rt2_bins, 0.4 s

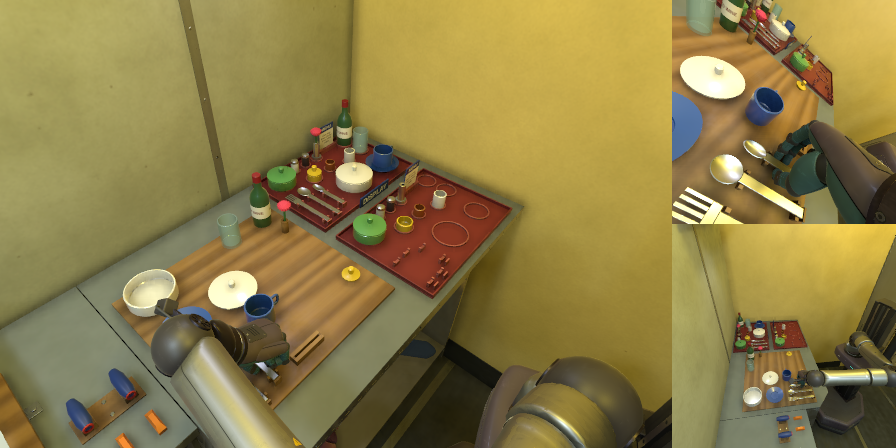R 529 44 25, 0 0 -100, -30 -95 0, 11, tips 15 33 124, 24 58 126, 6 59 126, -10 40 66, -21 39 59. Base. Camera 256 357 707, 29 -69 -67, -92 -40 1

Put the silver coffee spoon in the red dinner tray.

0 128 128 128 128 128 128 255 128 132 126 127 125 127 128 126 127 128 128 127 128 128 128 128 128 128
